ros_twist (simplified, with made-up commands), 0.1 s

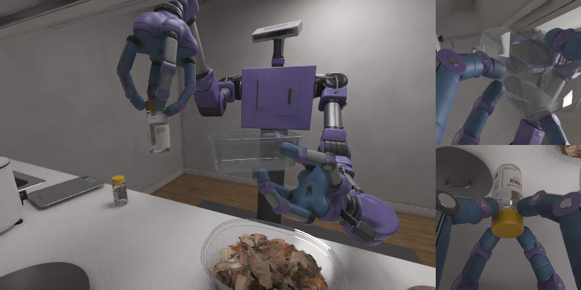R 806 -215 359, 37 0 -93, 66 71 26, 35, tips 0 -29 179, 28 0 179, 0 26 179, -28 0 179. L 789 -3 245, 31 -81 50, 53 58 61, 67, tips 0 67 179, 19 0 173, 0 -20 174, -62 -3 179. Camera 1155 16 380, -93 -28 -25, -29 96 -1

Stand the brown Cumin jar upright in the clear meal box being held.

right_twist: {linear: {x: -0.013, y: 0.193, z: 0.122}, angular: {x: 0.00, y: 0.00, z: 0.10}}
right_gripper: {position: 0.020}
right_thumb: {thumb_x: 0.000, thumb_y: 0.000, thumb_z: 0.000}
right_index: {index_x: 0.000, index_y: 0.000, index_z: 0.000}
right_middle: {middle_x: 0.000, middle_y: 0.000, middle_z: 0.000}
right_ring: {ring_x: 0.000, ring_y: 0.000, ring_z: 0.000}
left_twist: {linear: {x: 0.000, y: 0.000, z: 0.000}, angular: {x: 0.00, y: 0.00, z: 0.00}}
left_gripper: {position: 0.052}
left_thumb: {thumb_x: 0.000, thumb_y: 0.000, thumb_z: 0.000}
left_index: {index_x: 0.000, index_y: 0.000, index_z: 0.000}
left_middle: {middle_x: 0.000, middle_y: 0.000, middle_z: 0.000}
left_ring: {ring_x: 0.000, ring_y: 0.000, ring_z: 0.000}
